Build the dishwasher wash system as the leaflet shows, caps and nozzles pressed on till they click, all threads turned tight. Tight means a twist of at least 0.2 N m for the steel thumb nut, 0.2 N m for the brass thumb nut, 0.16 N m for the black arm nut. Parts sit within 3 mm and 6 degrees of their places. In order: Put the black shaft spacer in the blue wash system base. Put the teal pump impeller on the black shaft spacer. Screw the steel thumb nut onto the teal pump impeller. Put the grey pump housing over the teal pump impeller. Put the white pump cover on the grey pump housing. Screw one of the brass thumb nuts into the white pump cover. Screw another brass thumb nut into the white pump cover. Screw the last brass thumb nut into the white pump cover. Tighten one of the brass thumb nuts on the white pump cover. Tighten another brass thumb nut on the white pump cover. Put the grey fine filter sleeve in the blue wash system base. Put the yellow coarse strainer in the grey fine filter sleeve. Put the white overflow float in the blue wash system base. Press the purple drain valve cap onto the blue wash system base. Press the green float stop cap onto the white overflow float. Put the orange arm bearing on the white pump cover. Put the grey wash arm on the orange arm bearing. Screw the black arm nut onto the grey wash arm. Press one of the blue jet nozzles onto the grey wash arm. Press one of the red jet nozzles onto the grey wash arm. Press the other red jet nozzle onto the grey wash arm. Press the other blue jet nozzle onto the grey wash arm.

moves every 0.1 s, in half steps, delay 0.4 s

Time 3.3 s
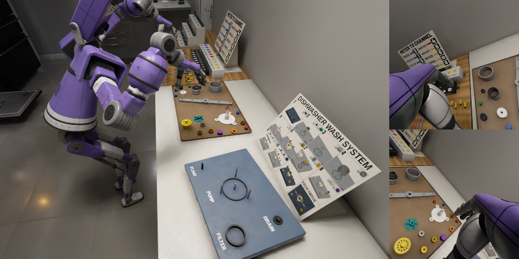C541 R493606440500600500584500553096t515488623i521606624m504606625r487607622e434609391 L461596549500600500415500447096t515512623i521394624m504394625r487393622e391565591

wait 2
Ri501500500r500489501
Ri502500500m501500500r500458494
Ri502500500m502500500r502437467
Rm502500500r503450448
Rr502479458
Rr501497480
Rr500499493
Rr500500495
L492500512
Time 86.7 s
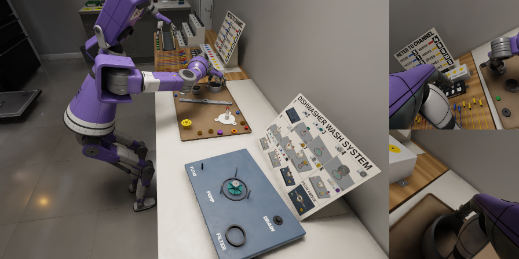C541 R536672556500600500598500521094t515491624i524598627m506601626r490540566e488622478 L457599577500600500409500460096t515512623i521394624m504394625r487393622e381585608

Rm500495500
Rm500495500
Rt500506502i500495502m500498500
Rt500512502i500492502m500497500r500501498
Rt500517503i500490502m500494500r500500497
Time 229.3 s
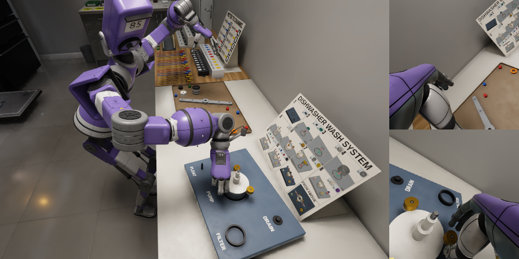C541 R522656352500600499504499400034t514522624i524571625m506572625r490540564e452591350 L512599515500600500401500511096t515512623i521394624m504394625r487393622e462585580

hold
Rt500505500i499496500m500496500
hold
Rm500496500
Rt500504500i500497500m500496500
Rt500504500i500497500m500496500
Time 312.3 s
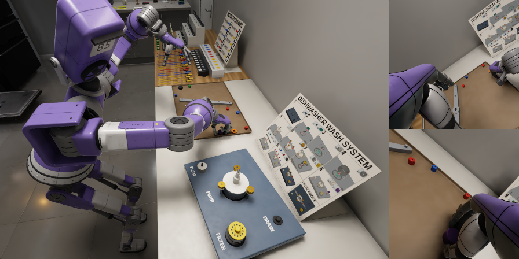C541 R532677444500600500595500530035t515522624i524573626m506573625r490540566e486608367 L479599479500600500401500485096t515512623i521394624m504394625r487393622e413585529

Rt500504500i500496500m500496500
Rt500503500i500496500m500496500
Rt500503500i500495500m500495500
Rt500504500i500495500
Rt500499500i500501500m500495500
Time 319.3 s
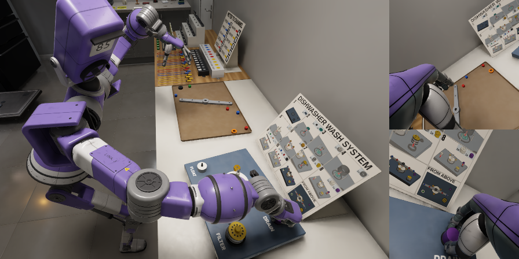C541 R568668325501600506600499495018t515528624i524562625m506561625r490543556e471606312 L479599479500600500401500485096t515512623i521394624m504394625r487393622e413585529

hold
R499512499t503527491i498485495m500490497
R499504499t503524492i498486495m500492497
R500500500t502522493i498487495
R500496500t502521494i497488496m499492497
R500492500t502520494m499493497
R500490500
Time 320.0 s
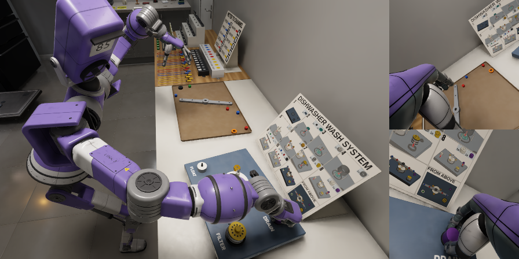C541 R568668325501600505600500495019t515528624i525562625m506561625r490543556e471606312 L479599479500600500401500485096t515512623i521394624m504394625r487393622e413585529

Rt502519494i498488496m500494497
Rm500494498
hold
Rt501519495
Rt501514496i499491497m500495498
R500496500t500505499i500497499m500498499
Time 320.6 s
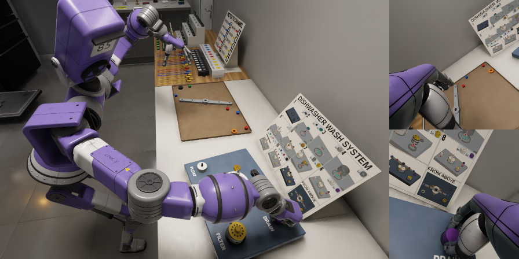C541 R568667325500600505600500495020t515527625i524563626m506562626r490543556e471606312 L479599479500600500401500485096t515512623i521394624m504394625r487393622e413585529

R499500499t500500499i500501500m500501500
Rt500499500i499502500m500502500
R499496499t500499500i499502500m500502500
R500484500t500498500i500502500m500503500
R499472501t500495500i500506500m500507500r500499502e501478499
R499460501t500493500i500509500m500509500r500499505e500476497
R499450499t500496500i500507500r500497506e498478496
R499450499t500499500r500498506
R500454500r500499505
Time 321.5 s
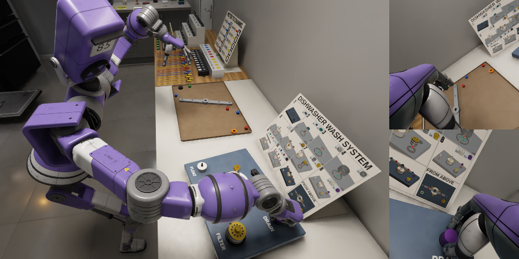C541 R568664325500600505600500495027t515524625i524566626m506565626r490543556e471604312 L479599479500600500401500485096t515512623i521394624m504394625r487393622e413585529

R501472501r500500504
hold
R500500500
hold
hold
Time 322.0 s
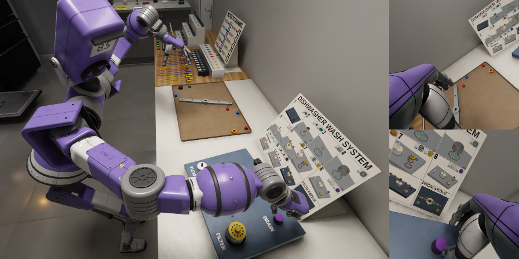C541 R568652325500600505600500495039t515519625i524574626m506573626r490540564e470599311 L479599479500600500401500485096t515512623i521394624m504394625r487393622e413585529

Lr500502500
Li501500500m501500500r500520501
Li502500500r501552487
Li502500500m502500500r502562457
Lr502541447
hold
Lr501501487
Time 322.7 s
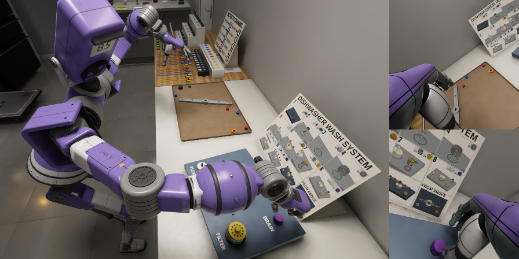C541 R568652325500600505600500495039t515520625i524574626m506573626r490540566e470599311 L479599479500600500401500485096t515512623i522395624m505394625r488407623e413585529

Lr500500495
R496498502 L501502501t500497501i501506501m500503500
R484486509494498500500 L509516514500502500500t500492501i501511501m500508500
R468472517489496501500 L519534530500506500500t500488501i500514501m500512500
R452458527492496500500 L531552546500508500500t500488500i500512500m500512500
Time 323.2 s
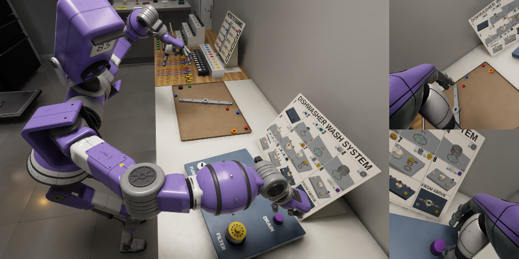C541 R568652325500600505600500495039t515520625i524574626m506573626r490540566e470599311 L479599479500600500401500485096t515512623i523394624m506394625r490460569e413585529

R439448532497496500500 L539564556500510500500t500489500i500511500m500512500
R431440535500494500500 L543572563500512500500t500488500i500511500m500512500
R428438535501494501500e460476467 L543574566500514500500t500486500i500512500m500512500
R426438535500494503500e462478471 L545574567500514497500t500488500i500512500m500512500
R424438537500494503500e462480474 L546576568500512497500t500490500i500507500m500512500
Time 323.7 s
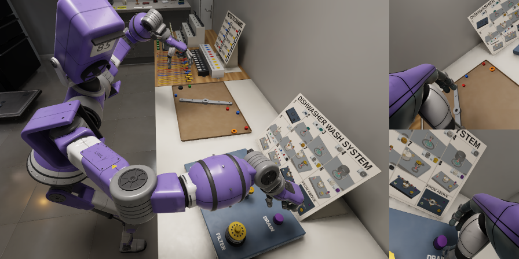C541 R560645329500600500600500497039t515520625i524574626m506574626r490540566e464594304 L484607486500600500401500490074t515499624i524412626m506408625r490460566e409591531

R427438537500494503500 L546576565501512499500t500491500i500506500m500505500
R428438535500494503500 L545574564501512499500t500498500m500505500
R427438537500494503500 L546576565500512500500t500497500m500503500
R429438538501494501500 L545572564499512499500t500498499i500503499
R429438538501494501500 L545574564500512497500t501487497i499507498m500506498r500499498
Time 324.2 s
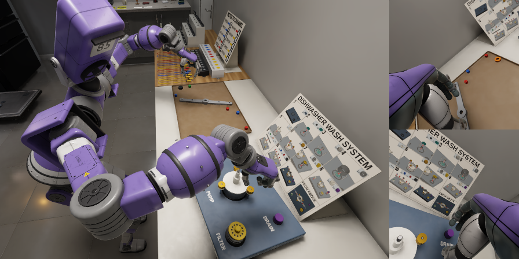C541 R541628339501600499600499503039t515520625i524574626m506574626r490540566e453589296 L496627504499600500400499502039t515481624i524428626m506427625r490460566e405598532

R426438538500494503500 L546576565501512499500t500499500i500501500m500501500r500499500e536514492
R427440537500494503500 L545570561501512499500t500493499i500503500m500504499r500500499e545514489
R427438537500492503500e500488503 L543568560501512499500t499505502i500496501m500498501r500500501e550518486
R426444538500492503500e506494505 L535560550501510499500
R429458538500494503500e502486504 L529542537501506499500
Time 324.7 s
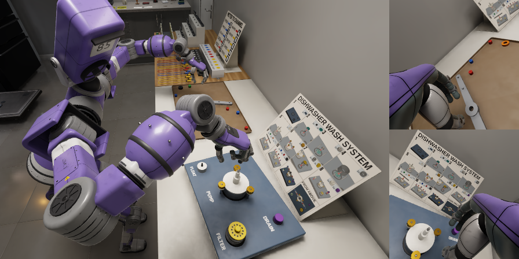C541 R521612349501600500600499508039t515520625i524574626m506574626r490540566e447586293 L508648521499600499401499514023t516471623i523435624m506433624r490460565e412603531

R439482532500496503500e497488500 L517520517t500502500
R450500523500496503500 L506506505
R474508511
R493504505501498501500
hold
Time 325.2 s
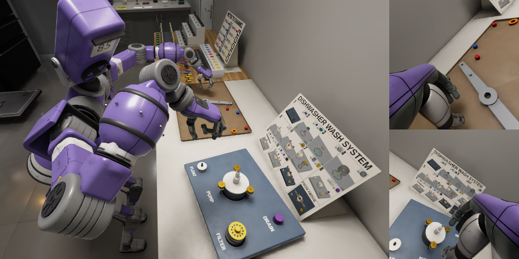C541 R502598359501600499599499513039t515520625i524574626m506574626r490540566e447582294 L518662534499600500402499522029t515475625i523431625m506431625r490459566e423607527

R500500500
L500500500 B500500501
B503500510
B509499527
B515498545
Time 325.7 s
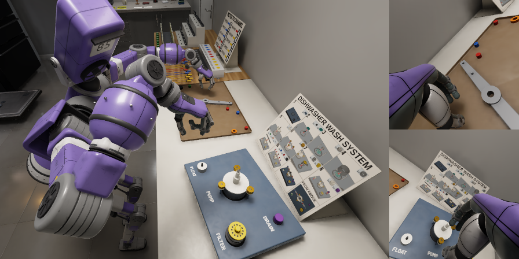C541 R497599361500600500599500515039t515520625i524574626m506574626r490540566e447583294 L518663534500600500402500522030t515476624i523431625m506431625r490459566e423607527

B518498556
B520498562
B519498558
B516498549
B510498532
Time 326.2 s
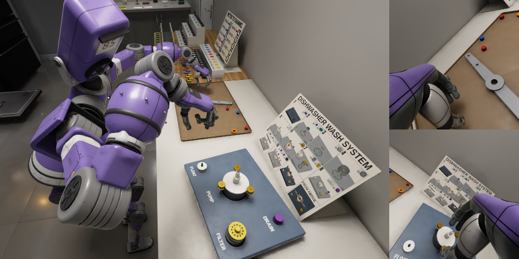C541 R505599372500600500597500524039t515520625i524574626m506574626r490540566e465583302 L509663547500600500401500513030t515476624i523431625m506431625r490459566e414607531

B504499514
hold
hold
hold
hold
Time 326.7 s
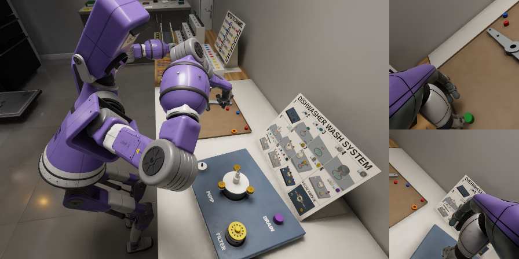C541 R518599394500600500591501541039t515520625i524574626m506574626r490540566e486582316 L491663567500600500400500495030t515476624i523431625m506431625r490459566e401607535

hold
hold
L500528500
L503556500
L503562500
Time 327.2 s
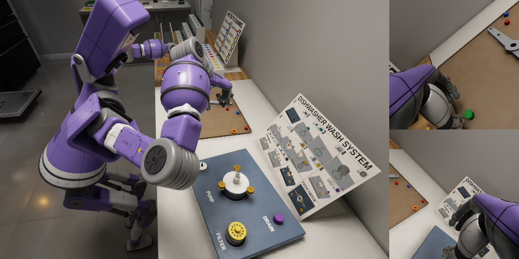C541 R517599394500600500591500540039t515520625i524574626m506574626r490540566e486583316 L491663567500600500400500495030t515476624i523431625m506431625r490459566e401607535

L503550500
L500536500
L500524500
L500512500
L500504500
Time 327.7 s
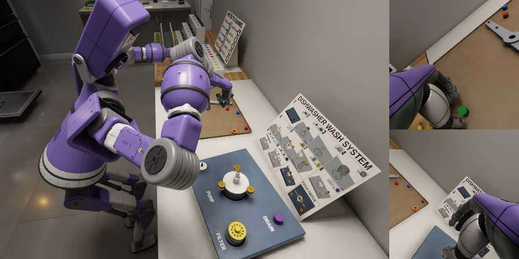C541 R517599394500600500591500540039t515520625i524574626m506574626r490540566e486583316 L491672567500600500400500495030t515476624i523431625m506431625r490459566e403611534

hold
hold
Lt500497500i500503500m500503500
Lt500494500i500505500m500505500
Lm500505500
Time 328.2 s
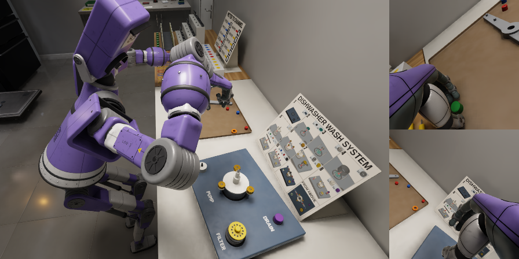C541 R517599394500600500591500540039t515520625i524574626m506574626r490540566e486583316 L492677567500600500400500495030t515476624i523431625m506431625r490459566e404613534

Lt500495500i500505500m500505500
Lt500496500i500505500m500505500
Lt500496500i500505500m500505500
Lt500495500i500505500m500505500
Lt500499500i500501500m500501500
Lt501494498i500503499m500502499r500500499
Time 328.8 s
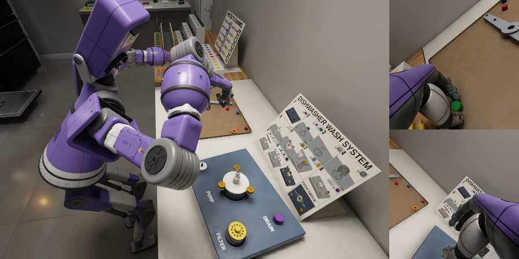C541 R517599394500600500591500540039t515520625i524574626m506574626r490540566e486583316 L492677567500600500400500495019t515470624i523436625m506437625r490459566e404613534

Lt501490497i499505498m500504498r500500497
Lt501488496m500505497
Li499506498m500505498r500500497
Lm500505498r500500497
L500496500t501489497
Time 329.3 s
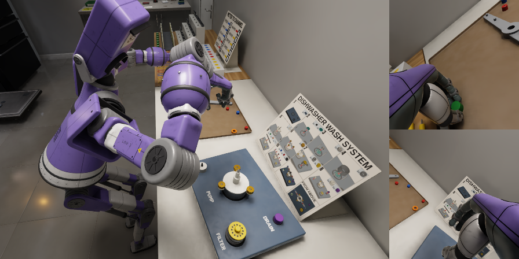C541 R517599394500600500591500540039t515520625i524574626m506574626r490540566e486583316 L492677567500600500400500495013t515468625i524440626m506440626r490459565e404613534

L501488499r500499497
L506476484
L509466465r500499497
L519464439
L526466416r500499498e492476503
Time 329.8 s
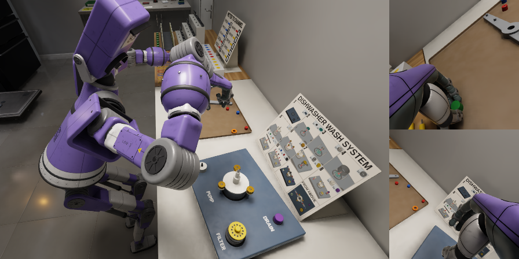C541 R517599394500600500591500540039t515520625i524574626m506574626r490540566e486583316 L491677567500600500400500495012t515467624i524440626m506441625r490459561e404613534

L530470403e496476502
L531470399e507482501
L530472398e514486499
L530470401
L531470399
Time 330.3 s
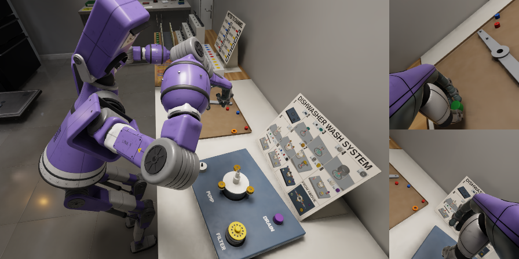C541 R517599394500600500591500540039t515520625i524574626m506574626r490540566e486582316 L497668549500600501400500495012t515467624i524440626m506441625r490457557e401607535

L531470399
L531470399
L531470399e546484490
L530470401e556482485
L531470399e558484483
